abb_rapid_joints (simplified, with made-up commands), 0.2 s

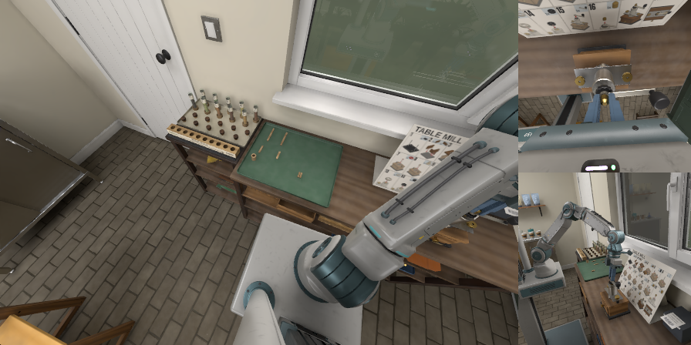R joints 27 43 -33 83 14 67 -58, 402 -434 206, -21 1 -98, -5 -100 0, 15. Torso joints 539. Base. Camera -14 174 754, 47 18 -87, 35 -94 0
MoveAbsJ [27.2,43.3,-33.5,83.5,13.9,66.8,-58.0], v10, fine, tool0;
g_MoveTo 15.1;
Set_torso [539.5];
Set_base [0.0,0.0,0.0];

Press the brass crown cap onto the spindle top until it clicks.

MoveAbsJ [27.1,42.8,-33.5,83.5,13.7,67.2,-57.9], v20, fine, tool0;
g_MoveTo 0.1;
Set_base [0.0,-0.1,0.0];
